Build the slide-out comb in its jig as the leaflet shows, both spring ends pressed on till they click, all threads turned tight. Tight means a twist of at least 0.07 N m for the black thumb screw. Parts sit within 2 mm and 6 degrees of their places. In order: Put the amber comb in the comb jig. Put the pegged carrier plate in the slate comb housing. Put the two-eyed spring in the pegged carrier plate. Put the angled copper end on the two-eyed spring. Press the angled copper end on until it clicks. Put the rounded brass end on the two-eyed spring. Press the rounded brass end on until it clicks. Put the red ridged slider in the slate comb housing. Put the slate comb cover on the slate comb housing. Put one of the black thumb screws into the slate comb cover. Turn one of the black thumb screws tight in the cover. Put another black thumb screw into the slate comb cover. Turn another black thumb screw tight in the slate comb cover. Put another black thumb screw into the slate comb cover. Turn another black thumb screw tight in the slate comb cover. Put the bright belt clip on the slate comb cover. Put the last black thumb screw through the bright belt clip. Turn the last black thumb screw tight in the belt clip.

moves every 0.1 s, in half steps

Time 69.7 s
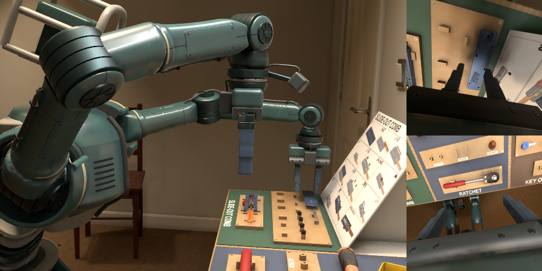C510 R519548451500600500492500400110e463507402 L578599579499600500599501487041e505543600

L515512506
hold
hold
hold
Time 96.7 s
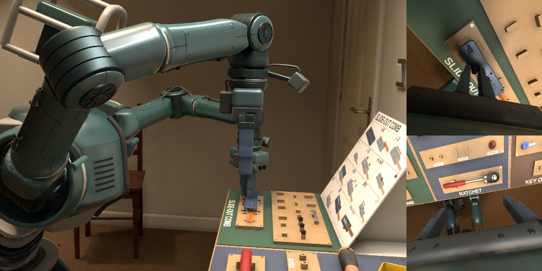C510 R519548451500600500492500400110e463507402 L534601575500600500559500419015e480543628

L500500500500376500500
L500500502500376500500e498492500
L500500500500376500500
L500500498500376500500
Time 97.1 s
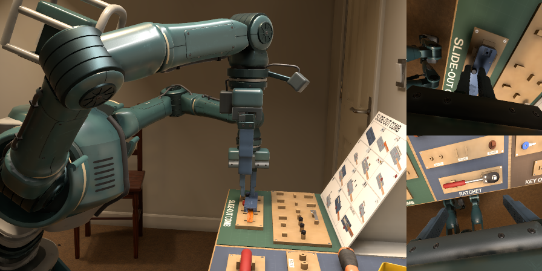C510 R519548451500600500492500400110e463507402 L534601575501600500600499506015e479541628

L500502500500376500500e500494498
L500500502500376500500
L500498500500376500500
L500500500500376502500e500494498
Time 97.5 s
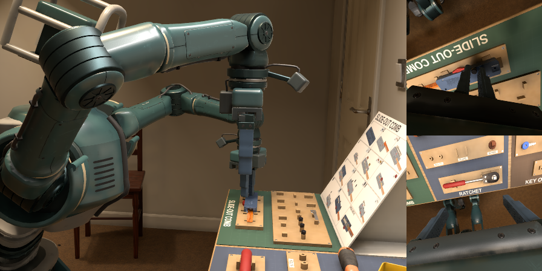C510 R519548451500600500492500400110e463507402 L534601575501600500558500582015e479541628

L500500500500376500500
L500500500500376500500
L500500498498376500500e498492500
L500500500498376500500
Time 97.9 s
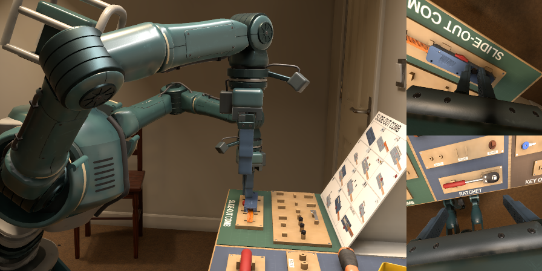C510 R519548451500600500492500400110e463507402 L534601575500600500484500599015e479539627

L500500500500376500500
L500500500500376500500e501490496
L500500500500376500500
L500498500500376500500
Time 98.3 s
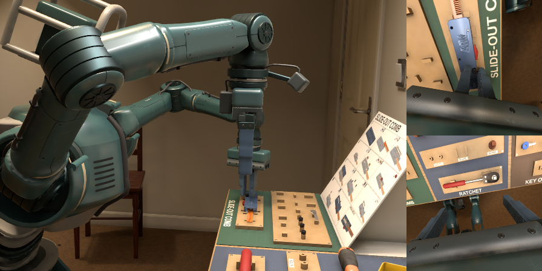C510 R519548451500600500492500400110e463507402 L534601575501600500408501539015e479537627

L500500500500376502500e500494498
L500500500500376500500
L500500500500384500500
L500500500500426500500e498494500
